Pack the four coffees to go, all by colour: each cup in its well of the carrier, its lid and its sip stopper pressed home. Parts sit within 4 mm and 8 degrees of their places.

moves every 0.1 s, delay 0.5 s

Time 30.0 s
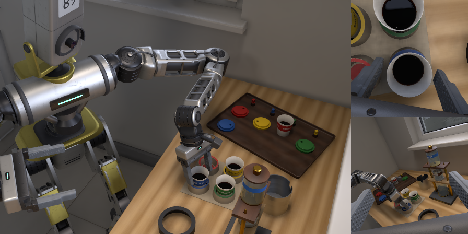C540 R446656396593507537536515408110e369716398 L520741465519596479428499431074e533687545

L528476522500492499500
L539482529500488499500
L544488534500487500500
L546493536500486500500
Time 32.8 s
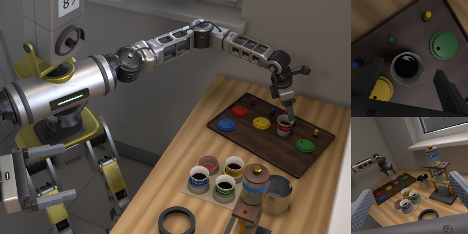C540 R446656396593507537536515408110e369716398 L600730529532595500503500400074e523674569

L500502500
L500500500
L500500500500500500481
hold
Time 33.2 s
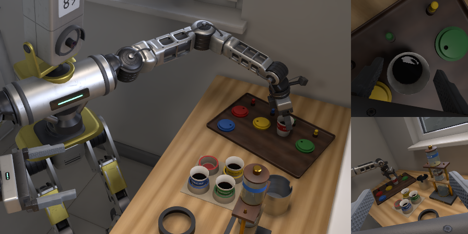C540 R446656396593507537536515408110e369716398 L600739529532595500503500400074e523675568

hold
hold
L500500500
hold
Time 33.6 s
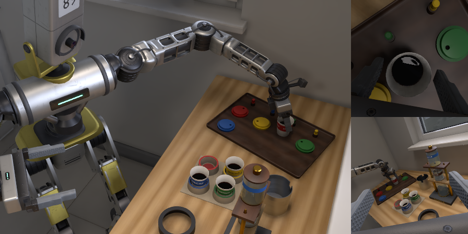C540 R446656396593507537536515408110e369716398 L600741529532595500502499400074e523675568

hold
L500490500
L499482499
L491484495
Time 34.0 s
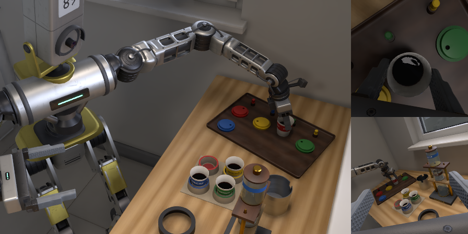C540 R446656396593507537536515408110e369716398 L600741529532595500503499400058e523675568

L481491490
L470494483500499500500
L461495478e493496510
L456496475e493498509
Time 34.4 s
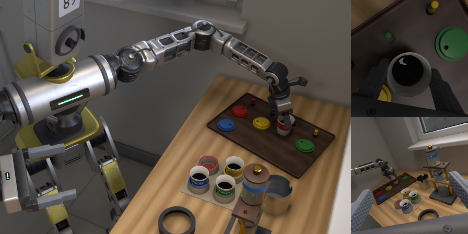C540 R446656396593507537536515408110e369716398 L600738529532595500503499400058e523675568

L455496475500499500500
L454497475
L453497474500499501500
L453497474500499501500
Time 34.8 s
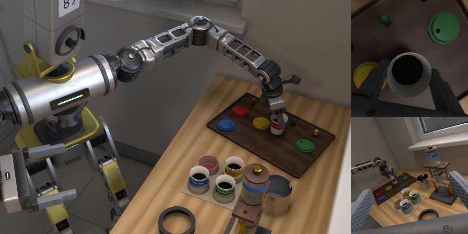C540 R446656396593507537536515408110e369716398 L590734523533595501503500400058e521672571

L454496473500499501500
L454497474500499501500
L453497474
L453497474500499500500
